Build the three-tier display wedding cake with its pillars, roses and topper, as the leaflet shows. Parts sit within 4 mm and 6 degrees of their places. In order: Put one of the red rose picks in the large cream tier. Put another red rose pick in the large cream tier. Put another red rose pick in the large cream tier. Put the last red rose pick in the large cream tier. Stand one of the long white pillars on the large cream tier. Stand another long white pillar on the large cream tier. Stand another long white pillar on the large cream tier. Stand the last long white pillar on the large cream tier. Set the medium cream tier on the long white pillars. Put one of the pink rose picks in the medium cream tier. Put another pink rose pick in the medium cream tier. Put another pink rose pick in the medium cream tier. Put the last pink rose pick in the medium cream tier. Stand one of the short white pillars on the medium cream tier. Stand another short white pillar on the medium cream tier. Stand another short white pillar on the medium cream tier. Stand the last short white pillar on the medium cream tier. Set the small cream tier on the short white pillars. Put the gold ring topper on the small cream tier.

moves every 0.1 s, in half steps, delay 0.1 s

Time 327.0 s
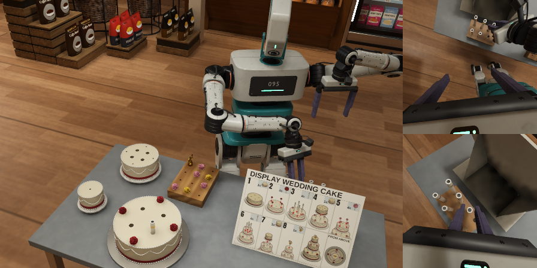C536 R606764526518591461408501460027e519699548 L639708575500600500401500489128e704663606

hold
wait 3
R500478500
R500452500
R496426501e499456498
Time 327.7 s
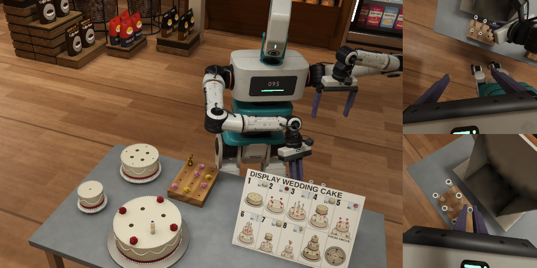C536 R606762526518590461408501460015e519698548 L639708575500600500401500489128e704663606

R486412502500502500500e492448500
R456422507500506500500e463458502
R424444510501510502500e439472505
R403466512501514502500e424480510
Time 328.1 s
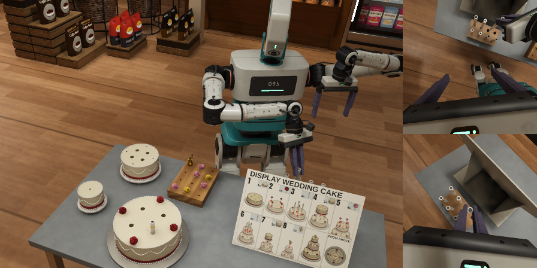C536 R602745527517590461408501462015e515689548 L639708575500600500401500489128e704663606

R396482514501516502500
R394488514501516502500
R391488513502514501500
R391488513502514499500
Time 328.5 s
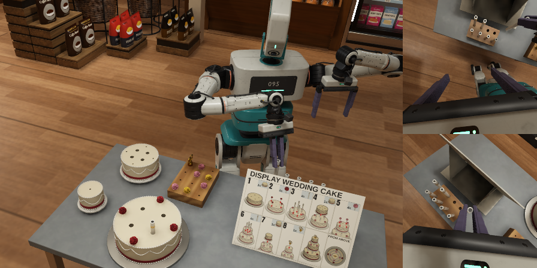C536 R580740530512590459404500472015e497686552 L639708575500600500401500489128e704663606

R391490513500516500500
R392490509501516502500e413494553
R392490502501516502500
R390490495502516501500
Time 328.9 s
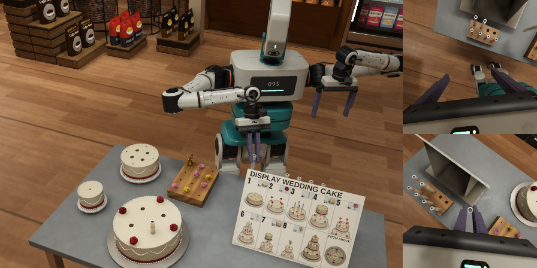C536 R556737533508590458402501482015e476686562 L639708575500600500401500489128e704663606

R390490488502516501500
R393492483501514502500
R395492475499514502500
R397494468501516502500
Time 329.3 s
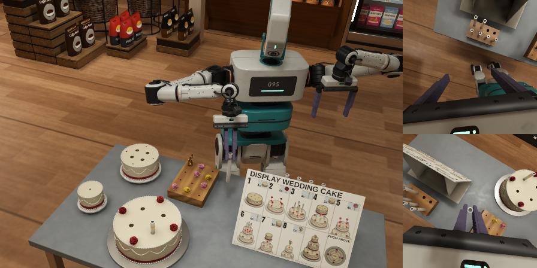C536 R532734531504591458400501493015e459688579 L639708575500600500401500489128e704663606

R399496463500516500500
R402496456498514501500e472504554
R404494451499514502500e479500542
R407494446500514500500e488498529
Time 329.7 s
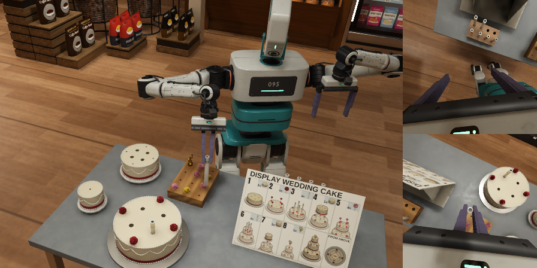C536 R509733524499591458400501505015e450690594 L639708575500600500401500489128e704663606

R408498443500514500500
R412498440499514502500
R412500436499512502500
R416500433498512501500
